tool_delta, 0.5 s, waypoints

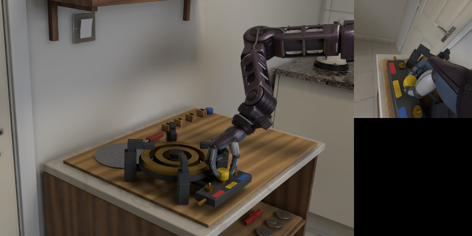R 142 531 1075, 3 97 -23, -99 0 -14, 24, tips 13 20 104, 20 56 105, 5 57 105, -8 35 48, -18 34 43. Base. Camera 613, 2 34 94, 100 -5 0

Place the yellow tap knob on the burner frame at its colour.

R500500500500500500512t500496500i500508500m500507500r500499505l500499503 B500500500
